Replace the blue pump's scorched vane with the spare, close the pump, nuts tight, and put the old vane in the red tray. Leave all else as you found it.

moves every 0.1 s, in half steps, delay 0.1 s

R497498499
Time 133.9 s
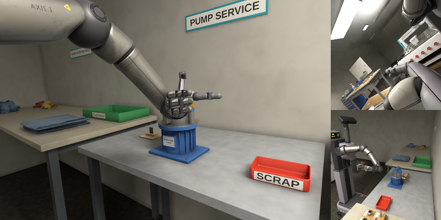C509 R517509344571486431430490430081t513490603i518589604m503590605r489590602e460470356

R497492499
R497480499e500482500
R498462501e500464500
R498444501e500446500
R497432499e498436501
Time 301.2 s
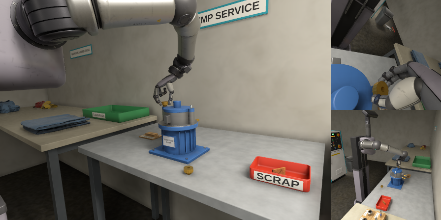C509 R498523450502600500401502513022t513521605i520555605m505556605r492536547e510454381

R496498501501634502500
R496498501503608501500e489432459
R496498501503570501500
Rt506525491
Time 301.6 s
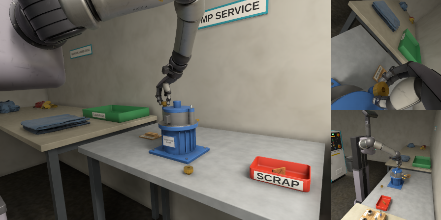C509 R497523450501600499439501579022t510521604i521554605m505556605r492536547e512445368

hold
hold
hold
Rt506522493i498491497m500490496
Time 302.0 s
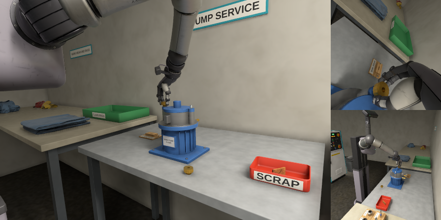C509 R497523450500600500452500588022t510521604i521554605m505556605r492536547e511441367

Rt503511497i499495498m500495498
R496498501500496500500t499500500i500499500m500499500
R496498501500484500500t499499500i500501500m500501500
R498498501500464500500t500498500i500503500m500503500
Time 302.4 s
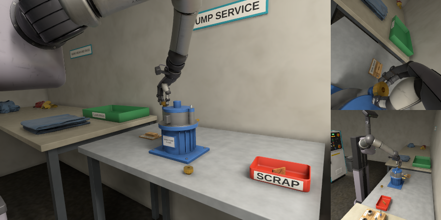C509 R497523450500600500451500587024t511520604i521555605m505557605r492536547e511441367

R498498501500432500500t500498500i500504500m500504500
R498498501500400500500t501495500i500507500m500506500r500499502
R498498501500374500500t501495500r500499504
R496498501501362502500t502498500i499504500m501503500r500498506
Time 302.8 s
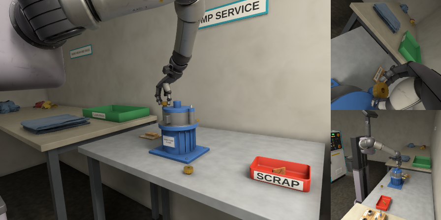C509 R497523450501600500426501567032t510516605i521559605m505561606r492535547e512448369

R496498501501356502500r500499505
R496498499499354503500t501501500r500500505
R496496499498354501500r500500503
R496496499498354501500
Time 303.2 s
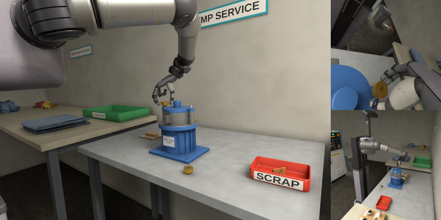C509 R497523450501600501400501493037t512514605i520563605m505564606r492534553e509456386

R496496499498354501500
R497498499498354501500
R497496499497356499500
R499496498499356498500
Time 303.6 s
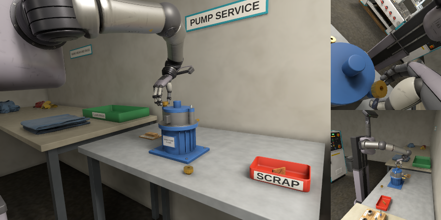C509 R497523450500600501438501421037t512515605i520563605m505564606r492534555e500457401

R497496499499356498500e471446520
R499498498498356501500
R499498498498356501500
R499498498498356501500
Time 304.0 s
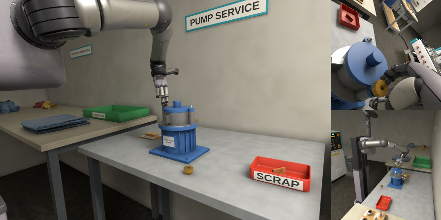C509 R497523450501600501516501401037t512515605i520563605m505564606r492534555e495451405

R499498498498354501500
R497498499498354501500
R497498499497356499500
R497498499500356500500
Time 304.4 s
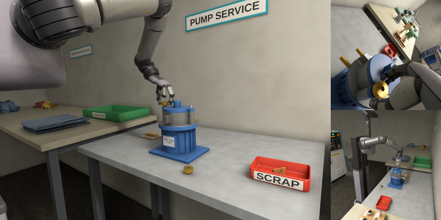C509 R497523450500600500584500446037t512515605i520563605m505564606r492534555e496442400

R497500499500356500500
R496500499498356501500
R496500499498356501500
R496498499498356501500
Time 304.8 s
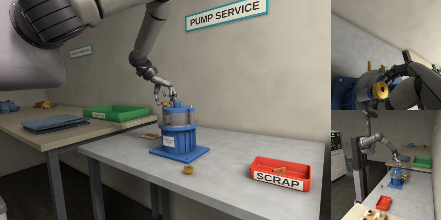C509 R498523450500600500599500516037t512515605i520563605m505564606r492534555e502436388

R496498499500364500500
R496498499502382499500
R496498501502414499500e508494455
R496496501502450499500
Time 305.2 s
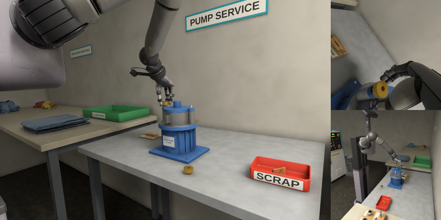C509 R497523450500600499551500586037t512515605i520563605m505564606r492534555e507434373

hold
hold
hold
hold
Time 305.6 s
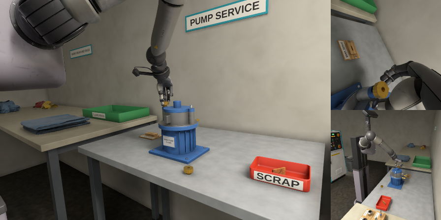C509 R497522450501600500530499595037t512515605i520563605m505564606r492534555e507433370

Rt500505500i500496500m500495500
R498500501498502501500t500506500m500494500
R498500501498504501500i500496500m500494500
R498500501500504500500t500505500i500496501m500494500
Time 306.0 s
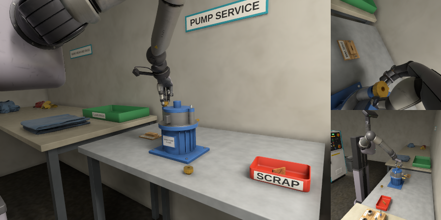C509 R497522450500600500531500595030t512518605i520560605m505560606r492534555e507433370

R498498501500504500500t500500499i500496500m500499499
R498498501500504500500i500495500
R498498501500506500500t501506499i500497499m500496499
R498498501500512500500t501515497i499493498m499491498r500500498
